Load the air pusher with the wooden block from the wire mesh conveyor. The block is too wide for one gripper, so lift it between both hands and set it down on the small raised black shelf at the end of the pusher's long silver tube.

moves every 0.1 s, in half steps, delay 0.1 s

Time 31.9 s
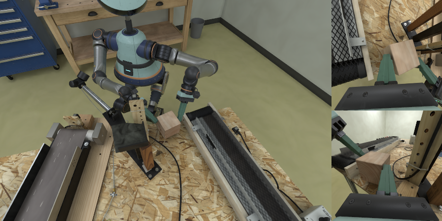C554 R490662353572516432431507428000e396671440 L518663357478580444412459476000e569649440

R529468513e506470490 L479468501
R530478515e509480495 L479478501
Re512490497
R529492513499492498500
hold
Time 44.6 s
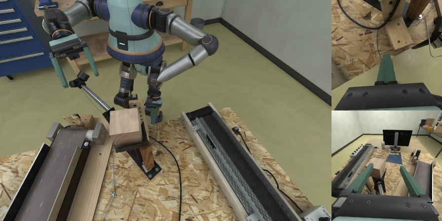C554 R438581336546533417411510455080e373592438 L484683362493588453401500513000e548596410

hold
hold
L500500500
L501506497
L501512495
L501512495502500499500
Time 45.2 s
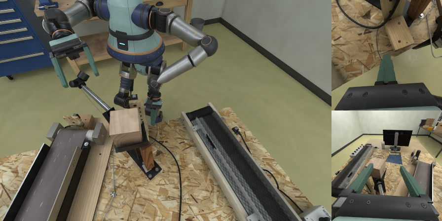C554 R438581336546533417411510455080e373592438 L484685361493588453401500513000e547597409

L502508499
L500504500
L500504500
L500504500
L503504501
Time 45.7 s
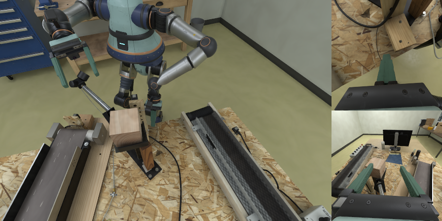C554 R438581336546533417411510455080e373592438 L484687361494588454401500513000e546598409

L506504499500504500500
L517504497500506500500
L528504493500510500500
L538504489501514497500
L546504484501516497500
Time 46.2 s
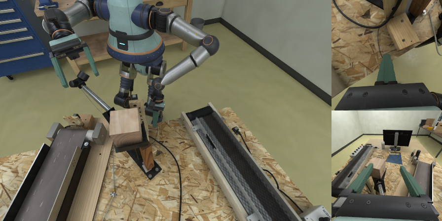C554 R438581336546533417411510455080e373592438 L488686360490588454402500522000e550597412

L551504479500520500500
L554506477500520500500
L548506476499520498500
L547504470501520497500
L549504464501520497500
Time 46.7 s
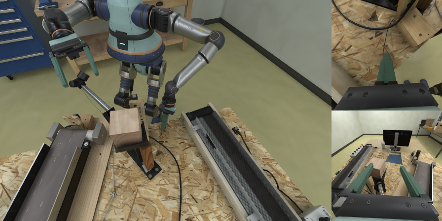C554 R438581336546533417411510455080e373592438 L500686355481589458408499540000e557597420

L543504463499522498500
L540504462497522499500
L531504463498518501500
L521502469500514500500
L513502476499510498500
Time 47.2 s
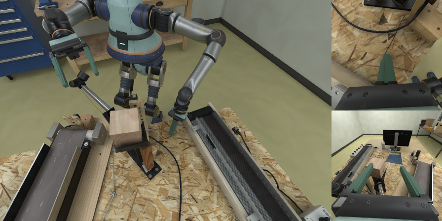C554 R438581336546533417411510455080e373592438 L509686346473588462417499556000e558597421

L507502484499506498500
hold
hold
hold
L498488504
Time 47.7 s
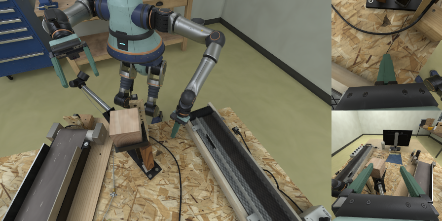C554 R438581336546533417411510455080e373592438 L510686344473588462419500558000e557597420

L495472508500500500540
L493454511498496501540
L490440518498492501540
L492430521498484501540
L493426523498480501540
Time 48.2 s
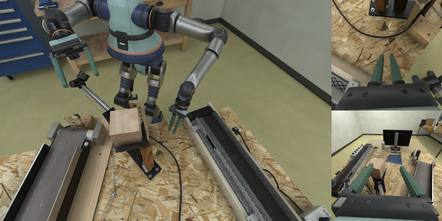C554 R438581336546533417411510455080e373592438 L508673348475588459415500552025e562596427

L493424527498478501540
L495426531498476501540
L498432532498478501537
L500438531498482501500
L499450526498486501500
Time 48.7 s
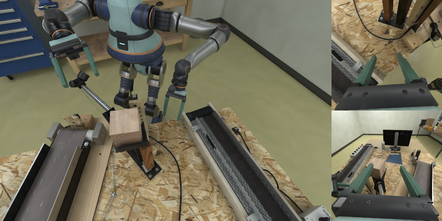C554 R438581336546533417411510455080e373592438 L507653357483587453406500534070e567597436

L500460523498490501500
L500474519500494500500
L499484510
L500492504
hold
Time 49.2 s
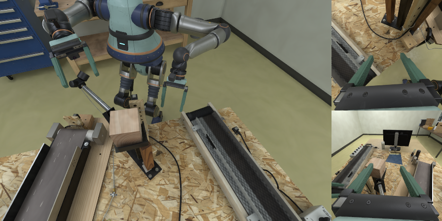C554 R438581336546533417411510455080e373592438 L507646361486586452404500529080e568598439

hold
hold
hold
hold
hold
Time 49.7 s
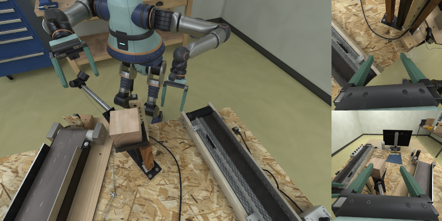C554 R438581336546533417411510455080e373592438 L507646361485586452404500529080e568598439

hold
hold
hold
hold
hold
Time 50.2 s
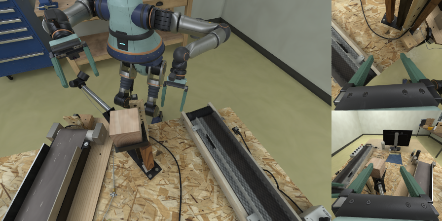C554 R438581336546533417411510455080e373592438 L507646361485586452404500529080e568598439

done
